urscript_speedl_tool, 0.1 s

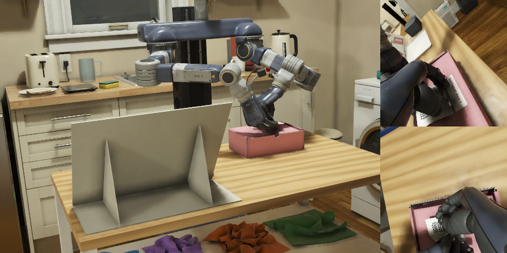R 277 387 1620, 67 53 52, -1 71 -70, 0, tips 15 47 123, 24 51 124, 6 54 125, -10 43 56, -22 42 50. L 254 404 1690, -1 100 0, 94 1 35, 22, tips 15 -28 125, 23 -65 126, 6 -65 125, -10 -40 66, -22 -39 59. Base. Camera 494, -1 23 97, 100 5 0

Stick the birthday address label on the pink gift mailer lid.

speedl(in_tool([-0.002, 0.000, -0.009, -0.04, 0.07, 0.10]), a=5) # right
rq_move(255) # right
set_thumb([0.000, 0.000, 0.000]) # right
set_index([0.000, 0.000, 0.000]) # right
set_middle([0.000, 0.000, 0.000]) # right
set_ring([0.000, 0.000, 0.000]) # right
set_little([0.000, 0.000, 0.000]) # right
speedl(in_tool([-0.003, 0.002, -0.010, 0.00, -0.02, 0.11]), a=5) # left
rq_move(190) # left
set_thumb([0.000, 0.000, 0.000]) # left
set_index([0.000, 0.000, 0.000]) # left
set_middle([0.000, 0.000, 0.000]) # left
set_ring([0.000, 0.000, 0.000]) # left
set_little([0.000, 0.000, 0.000]) # left
set_base([0.000, 0.000, 0.00])
